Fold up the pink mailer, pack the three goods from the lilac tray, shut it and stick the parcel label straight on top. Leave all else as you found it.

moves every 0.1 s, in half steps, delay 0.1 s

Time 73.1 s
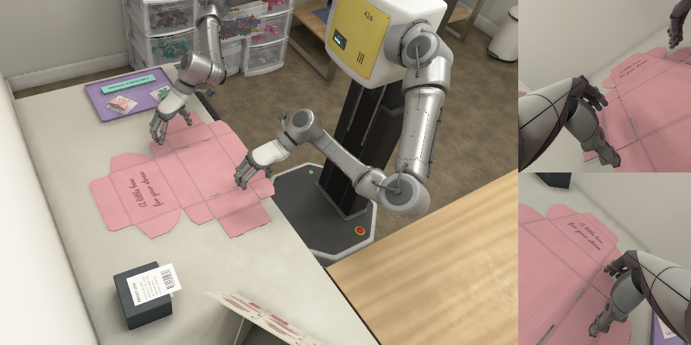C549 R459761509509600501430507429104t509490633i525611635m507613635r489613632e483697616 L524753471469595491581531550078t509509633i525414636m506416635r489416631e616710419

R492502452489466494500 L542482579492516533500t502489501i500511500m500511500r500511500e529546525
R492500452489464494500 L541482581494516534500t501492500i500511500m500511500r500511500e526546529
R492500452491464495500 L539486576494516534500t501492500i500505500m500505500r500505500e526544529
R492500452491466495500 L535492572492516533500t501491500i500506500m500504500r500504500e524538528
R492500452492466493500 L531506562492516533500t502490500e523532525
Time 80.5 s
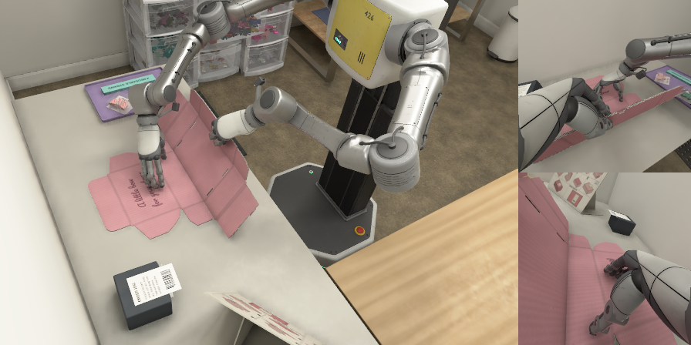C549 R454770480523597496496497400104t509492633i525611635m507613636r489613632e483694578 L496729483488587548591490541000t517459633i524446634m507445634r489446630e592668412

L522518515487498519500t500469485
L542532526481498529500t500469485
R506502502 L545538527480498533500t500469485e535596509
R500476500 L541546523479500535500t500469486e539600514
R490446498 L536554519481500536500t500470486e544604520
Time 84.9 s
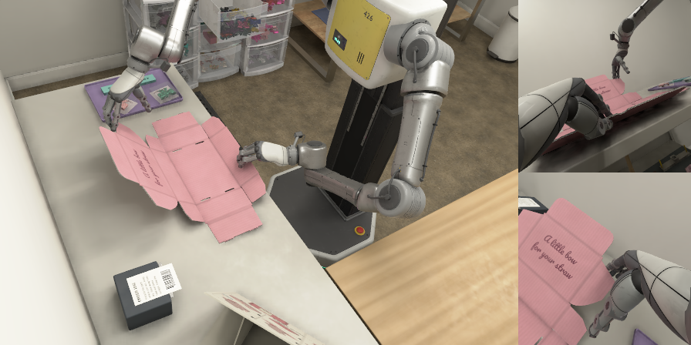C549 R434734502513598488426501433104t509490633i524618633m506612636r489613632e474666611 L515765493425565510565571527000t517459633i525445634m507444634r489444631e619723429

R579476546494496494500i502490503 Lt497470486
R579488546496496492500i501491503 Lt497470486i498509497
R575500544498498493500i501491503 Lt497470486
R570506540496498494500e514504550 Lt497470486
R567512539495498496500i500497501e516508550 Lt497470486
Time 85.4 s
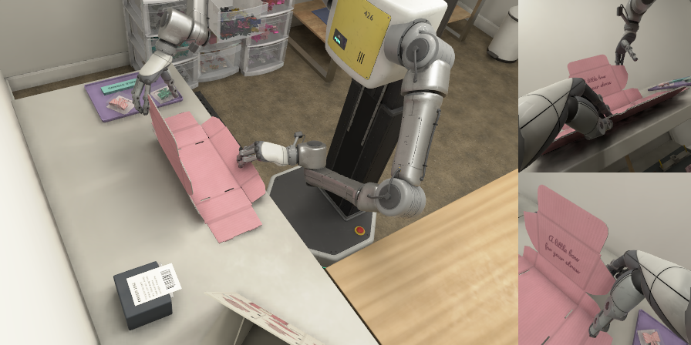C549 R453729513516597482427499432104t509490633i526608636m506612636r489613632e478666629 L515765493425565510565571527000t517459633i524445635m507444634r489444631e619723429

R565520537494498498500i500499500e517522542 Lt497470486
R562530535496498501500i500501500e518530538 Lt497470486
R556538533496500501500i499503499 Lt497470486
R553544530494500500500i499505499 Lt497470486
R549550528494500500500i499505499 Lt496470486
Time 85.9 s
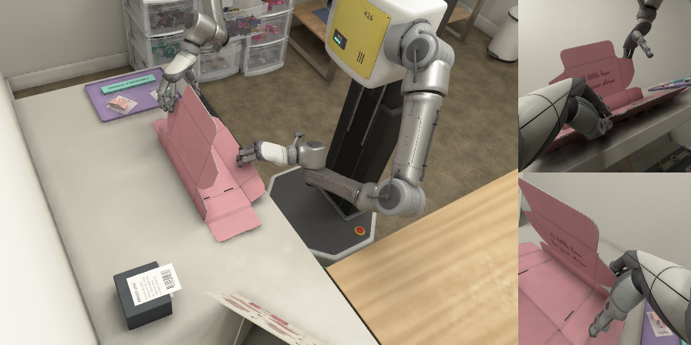C549 R470737523516596476427495432104t509490633i525609636m506612636r489613632e483675641 L515765493425565510565571527000t517459633i524445635m507444634r489444631e619723429

R547556528493500502500i500504499 Lt496470486i498509496
R544558525493500502500 Lt496470486r500506497
R541558521496500501500 Lt496470486
R536554519497500501500 Lt496470486
R529544515 Lt496470486r500505498
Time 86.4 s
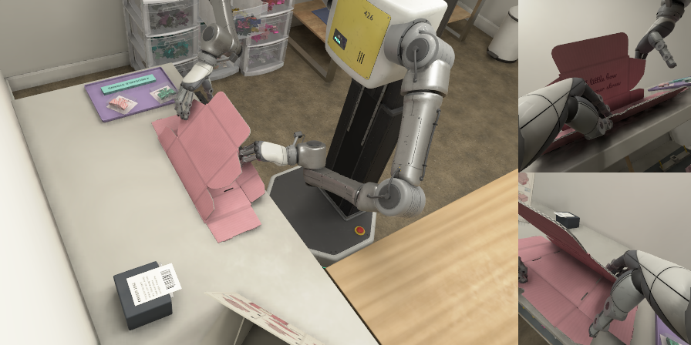C549 R480750528514595471427490432104t509490633i525613634m506613635r489613632e491690648 L515765493425565510565571527000t517459633i524445635m507444634r489444631e619723429

R511518506501500498500 Lt496470486
R484484490503500497500i500498501m501499500 Lt496469486
R463456478505498498500e463446467 Lt496470486
R448438473507498498500 Lt496470486
R437436473510500497500 L497498497505500493500t496470486
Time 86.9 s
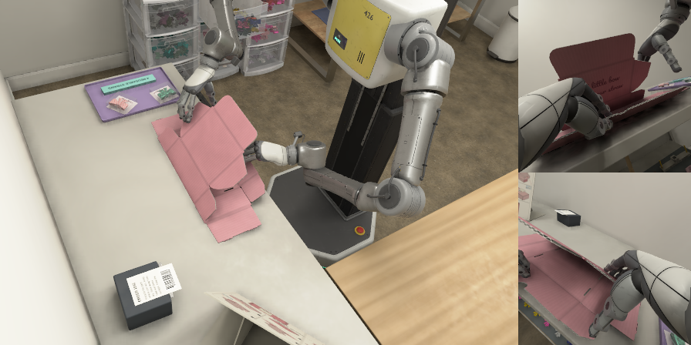C549 R477748527515595473427492432104t509490633i525612635m507613635r489613632e487683645 L515765493425565510565571527000t517459633i524445635m507444634r489444631e619723429

R430444475510500497500 L489492494511500481500t496470486r500506497
R421460484510498497500 L484488492514500473500t496470485
R414478496509500499500i499500500 L484486492517502470500t496469485e478466477
R412502508504502499500 L484488490517502470500t496469486r500506497e473460475
R416528514499506497500i500501500 L484488490517500470500t496469486e468458476
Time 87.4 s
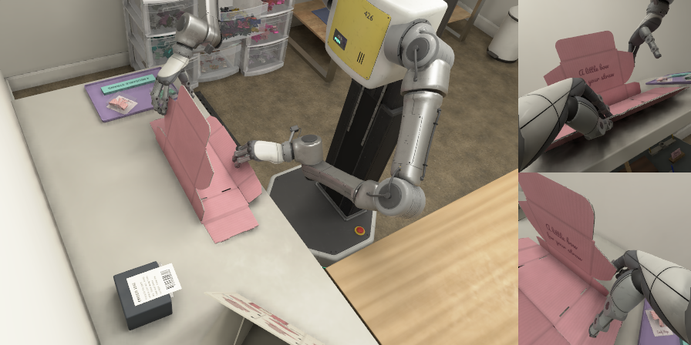C549 R454738523518596480427500431104t509490633i524611635m507613635r489613632e480669636 L511763491441578520579551534000t517459633i524445635m507443634r489443631e615716424

R424550511493512495500m499500500 L486490493518500468500t495469485
R435564504488516491500 L486492493518500468500t495469485r500505498
R448566498484516492500 L484494490517500470500t495469485
R456558497486514493500i500502499 L484494490517500470500t495469485
R470540500489510496500 L486494491518498468500t495469485e454440481
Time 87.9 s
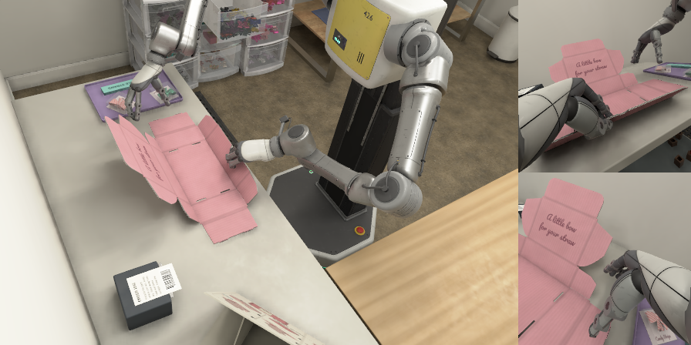C549 R438752524522593470421499439104t509490633i525610636m506613635r489613632e481679632 L508762490461586532588526539000t517459633i524445635m507443634r489443631e607705419

R489518500 L487496489516498468500t495469485
L485498488515500469500t495469485
L483500488517500470500t495469485
L487500489513500475500t495469485i499510496
L494502494507500486500t495469485
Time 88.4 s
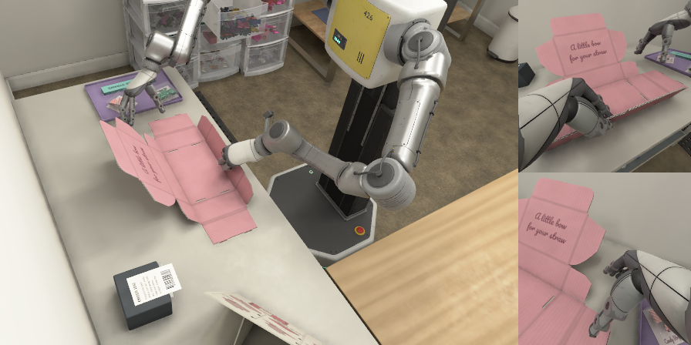C549 R435755524522591466419498442104t509490633i524608636m506613635r489613632e481682632 L505761488484588545591496541000t517459633i524445635m507444634r489443631e597691415

Lt495469485i498509496
R503498499 Lt495469485i498507497
Lt495469485
Lt495469485i498508496
R503498499 Lt495469485
R501498496 Lt495469485
Lt495469485i498508497
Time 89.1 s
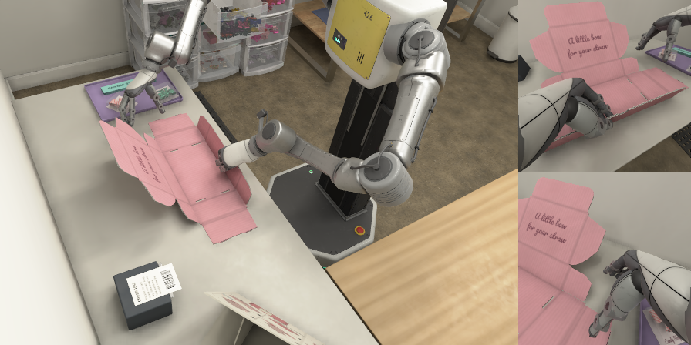C549 R435756523522591466419498442104t509490633i524608636m506613635r489613632e481682632 L504761487487588547591492540000t517459633i525445634m507444634r489443631e596689415

Lt495470485
Lt495470485
Lt495470485
R503502499501498498500t500501500i501503499m500498500r500499500 L503504499t495469485
R501524492503486497500t501504501i501500499m500495500r500495500 L503508499t495469485
R497546484504474495500t501507501i500496499m500492500r500492500e469454427 L501514498t495469485
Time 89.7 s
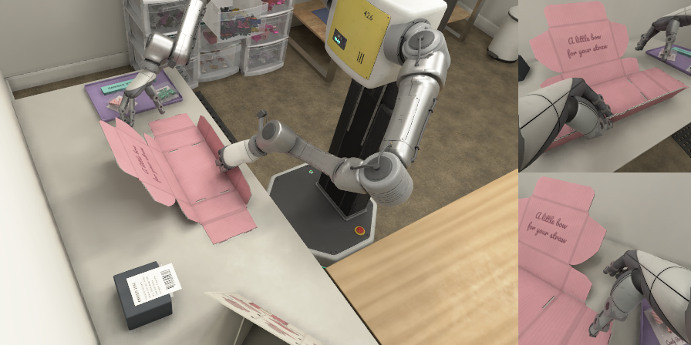C549 R435758523525591468421500438100t509492633i525607637m506610635r489611632e480680629 L504761487487588547591492540000t517459633i525445635m507444634r489444631e596690415

R503550475503472497500t502510500i500494499m500490500r500490500 L499520497t495469485
R512540472503478499500t502511500m500489500r500490500 L498522495t495469485
R535530487503486499500t502510500i500495499m500489500r500489500 L492522493t504469486i496514493m499507497r500502500
R551516506499492502500t501509500i500492500m500489500r500489500 L488520491t504469486
R558506521498494506500t502510500i500490500m500490500r500490500 L492520493t504469486e490502505
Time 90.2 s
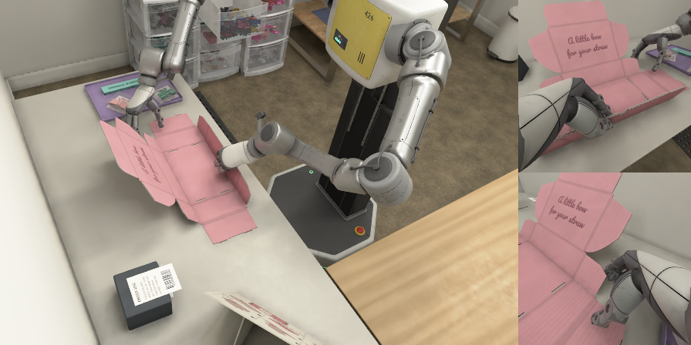C549 R441768519531591474434501425071t511507634i525597635m506593635r489594632e477676619 L502761486487587547591492540000t517460633i525447634m507446633r489445630e595690416

R562500522495492509500t501504500i500495500m500495500r500496500 Lt504469486r500502499
R562494516493486514500t501503500i500503500m500497500r500497500 L501520498498498499500t504468486
R563490504491482520500t500502500i500499500m500499500r500496500 Lt504468486
R558486487489482524500t500512499i500492500m500497499 Lt504468486
R551486476490482528500t501523497i500484499m500493499r500499500 Lt504468485
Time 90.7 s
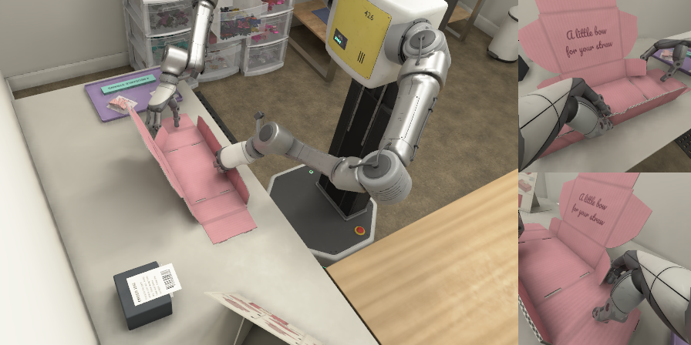C549 R456766522520594471444487418057t513516634i524592636m506587635r489586632e485690635 L502761486487587547591491541000t517460634i525448633m507446633r489446630e594689416

R540488466490484533500t502528494i500481498m500491498r500501500 Lt504468485
R532492458491488535500t498491501i501501500m501502501 Lt504468485
R523496455493492536500i501508501 Lt504468485
R516500455493496536500i501512501 Lt504468485
R510504455493498536500i501507500m500502500 Lt504468485
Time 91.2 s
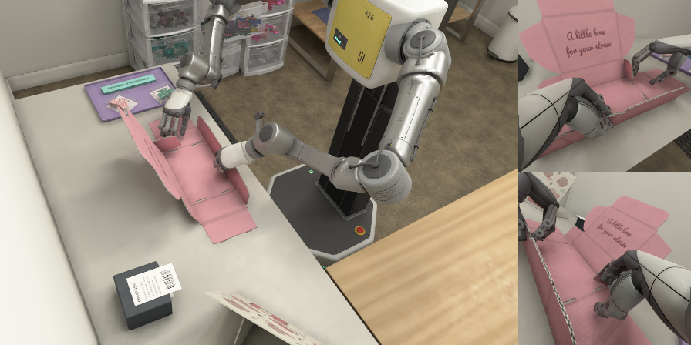C549 R463764511493594466460466415053t513517634i525586635m507586635r489587632e494709634 L502762486487587547591491541000t517460634i525448633m507446633r489446630e594689416

R506506460492500533500 Lt504468485
R503502474494500521500 Lt504468485
Lt504468485
Lt504468485
Ri500499500 Lt504468485
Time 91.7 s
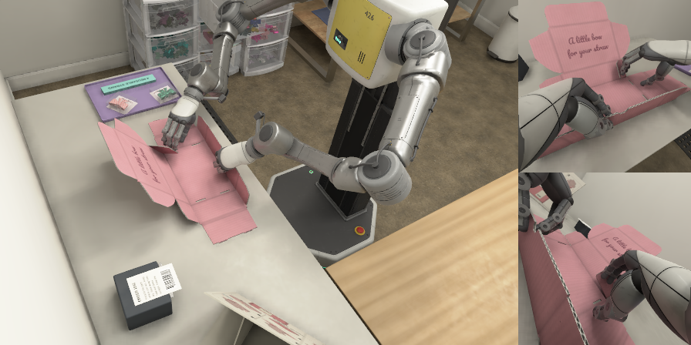C549 R463765506479590463466458416057t513515634i525590635m507587635r489587632e500720630 L502762486487587547591491541000t517460634i525448633m507446633r489446630e594689416

Lt504468485
Lt504468485
R501502498i500499501 Lt504468485
R498502499i500498501 Lt504468485
R498502499 Lt504468485
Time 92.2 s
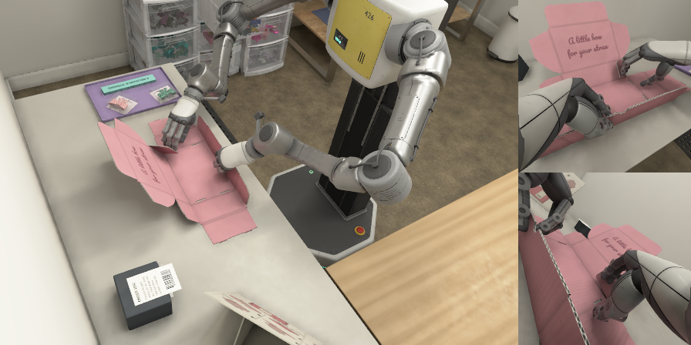C549 R463765505479590463466458416056t513515634i525588636m507587635r489587632e500720630 L502762486487587547591491541000t517460634i525448633m507446633r489446630e594689416

Lt504468485
Lt504468485
Ri500500499 Lt504468485
R498498510501500492500t501503500i500495499m500497500r500496500 Lt504468485
R492496527504502476500t501507500i500492500m500493500r500493500 L499520496t504468485
R495488543507504469500t502510500i500490500m500490500r500490500 Lt504468485
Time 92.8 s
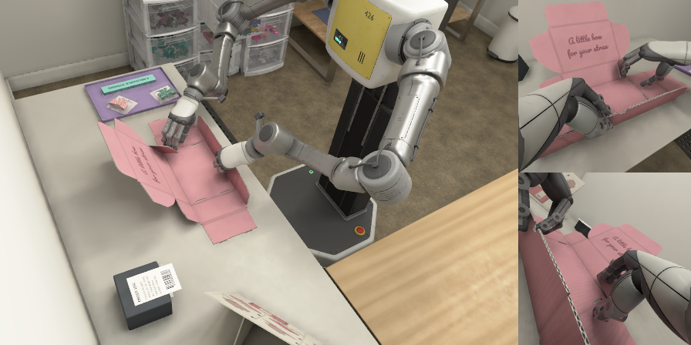C549 R463765507483591463464460416051t513516634i525583635m507585635r489585632e498716632 L502762486487587547591491541000t517460634i525448633m507446633r489446630e594689416

R506478555507506469500t502511500i500490500m500489500r500490500 Lt504468485
R525464560505510481500t502511500i500490500m500489500r500489500e488442555 Lt504468485
R544448561501514496500t502510500i500490500m500489500r500489500 Lt504468485
R558444564500514506500t502510500i500494500m500489500 Lt504468485
R560448571499516508500t501508500i500494500m500495500r500494500 Lt504468485
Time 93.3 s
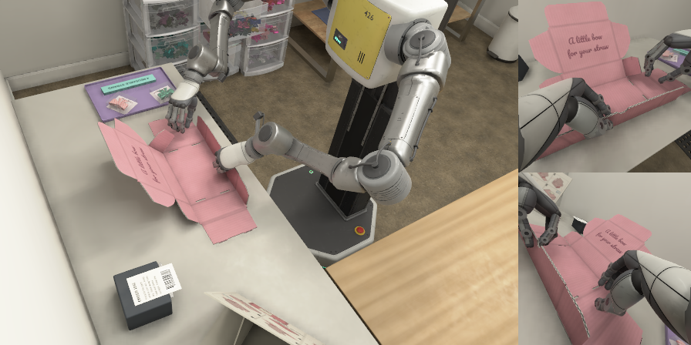C549 R469756522495594467451469419018t516533634i525567636m507567636r489568632e498705648 L502761486487587547591491541000t517460634i525447634m507446633r489446630e594689416

R567468567498516506500t501503500i500495500m500496500r500496500 Lt504468486
R579494552499514504500t500501499i499498499 Lt504468486
R576522532499510502500t501508498i499495498m500496499 Lt504468485
R558546515499508502500t500499500i500499500m500499500e553550511 Lt504468485
R525552501502504501500t500503499i500497500m500499499e531538496 Lt504468485
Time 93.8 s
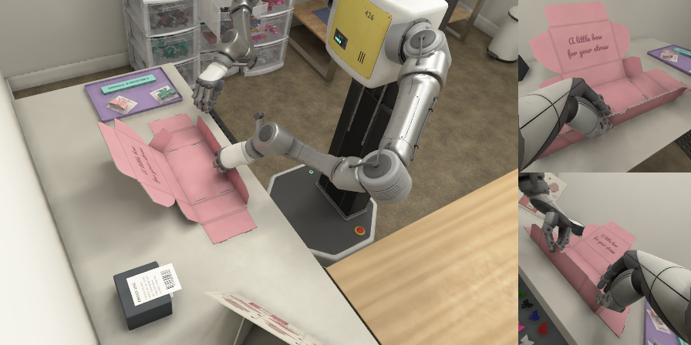C549 R487753536487593467443466425003t517541633i524560634m507561635r489563632e514714659 L502761486487587547591491541000t517460634i525447634m507446633r489446630e594689416

R487544489503498499500t500508498i499495499m500498499e502518484 Lt504468485
R454530479503496497500t500499501i500501500m500501500e473496475 Lt504468485
R437514473506494496500 Lt504468485
R438500465508492496500m500503501 Lt504468486
R445498452508490495500 Lt504468486
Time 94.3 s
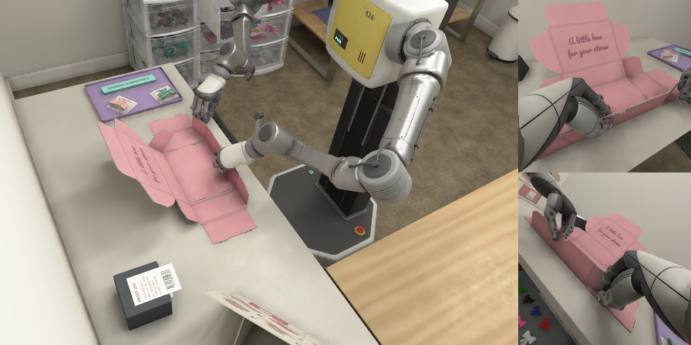C549 R480762532490595470444469423004t517540634i525561635m507560634r489563632e507712652 L501761486487587547591491541000t517460634i525447634m507446633r489446630e594689416

R458496440510490495500m500503501 Lt504468486
R471496432513494498500 Lt504469486
R490496428516500504500i500502501m499500500 Lt504469486
R509498427516506504500m500499500e467510409 Lt504468486
R526498429515512501500i501502501e478520407 Lt504468486
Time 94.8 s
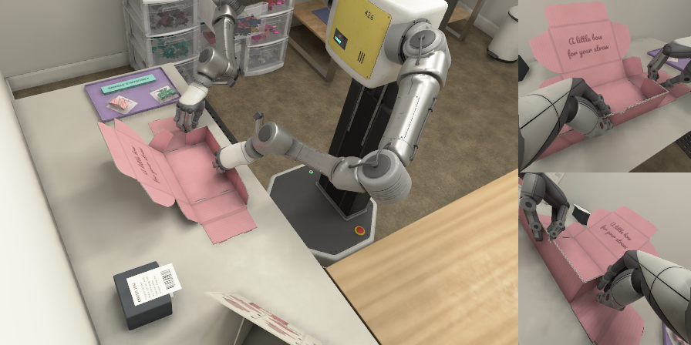C549 R473762514492598482447480418006t517539634i524561635m506562635r489563632e493709632 L501761486487587547591491541000t517460634i525447634m507446633r489446630e594689416

R535500434513522498500e492530406 Lt504468485
R541500445512526496500 L503520499t504468485
R544500461511522493500 Lt504468485
R536500477506514494500i500499500 Lt504468485
R518500492503506497500 Lt504468485
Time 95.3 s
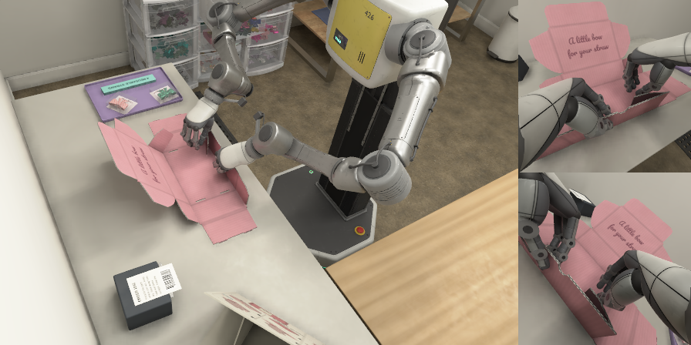C549 R482762502494600493433490427006t517539634i525562636m507562635r489563632e493716613 L502762486487587547591491541000t517460634i525447634m507446633r489446630e594689416

Lt504468485
Lt504468485
Lt504468485
Lt504468485
Lt504468485
R497500501 Lt504468485
Lt504468485
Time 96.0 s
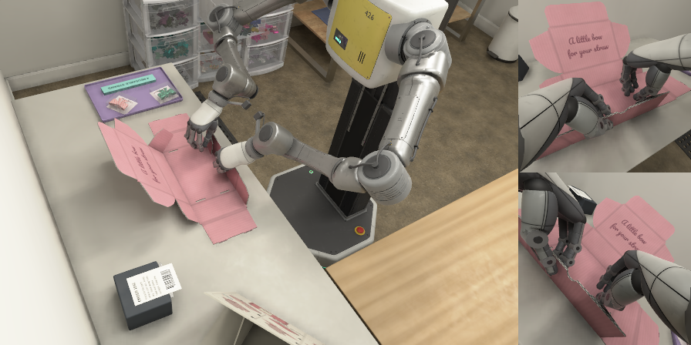C549 R483762502494600494432491428006t517540634i525561636m507562635r489563632e493716612 L502762486487587547591491541000t517460634i525447634m507446633r489446630e594689416

Lt504468485
Lt504468485
Lt504468485
R496500505497500501500t500498500i500502500m500501500r500501500 Lt504468485
R476500525489496502500t499494500i500505500m500505500r500504500 Lt504468485
R455500548477492504500t498489500i500508500m500508500r500508500 Lt504468485
R445498563470494506500t498486500i500510500m500510500r500510500 Lt504468485
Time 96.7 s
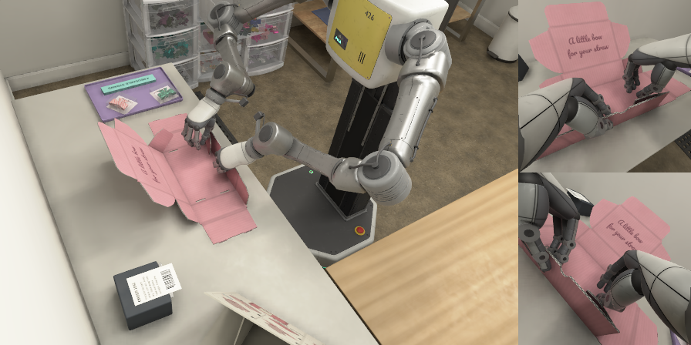C549 R478762506493599485434484427016t516534634i525566636m507566635r489567632e495716621 L502762486487587548591491540000t517460634i525447634m507446633r489446630e594689416

R446496568466502505500t497484499i500511500m500511500r500510500e537504603 Lt504468485
R453492560468514499500i500511500m500511500r500511500 Lt504468485
R465490549472522496500t499492500i500511500m500511500r500511500 Lt504468485
R475490544474528495500t499494501i500510500m500510500r500510500 Lt504468485
R480492548474530495500 Lt504468485
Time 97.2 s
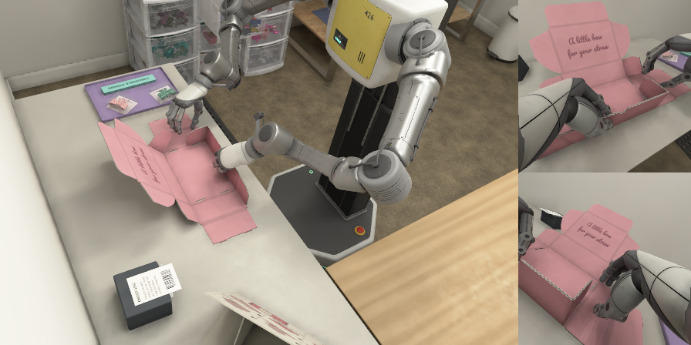C549 R466759520489591461425467443051t513517634i525584636m507584635r489584632e506721641 L502761486487587547591491541000t517460634i525447634m507446633r489446630e594689416

R487496553474530495500t500498500 Lt504468485
R495498556474530495500 L501518498t504468485
R500500558474530495500 L501506498499500497500t504468485
R503504561476530496500e595546530 L498490495500500494500t504468485
R505504563475530497500e597542525 L488476491505500487500t504469485
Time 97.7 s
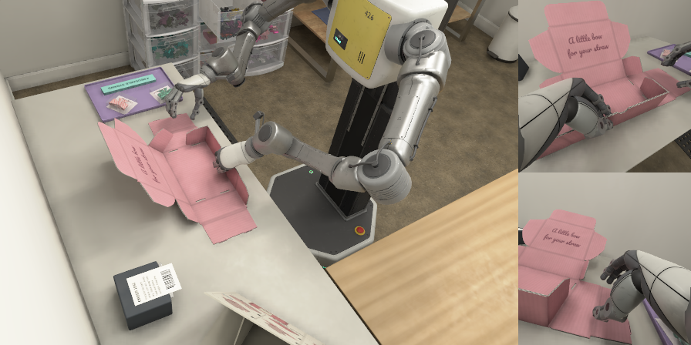C549 R464758535481581445412461473056t513515634i525587636m507587635r489587632e528732651 L501761485489587548591489541000t517460634i525447634m507445633r489445630e593687415

R507502564474530497500e603542516 L483464489512500479500t504469486
R508502567474530495500e608540507 L481460489514500473500t504469486
R508502567474530495500e610538497 L479458488515500471500t504469486
R508504565474528495500e606534489 L477460487515500471500t504469486
R507506558478526496500e593530483 L479466488512500472500t504469486m499507497
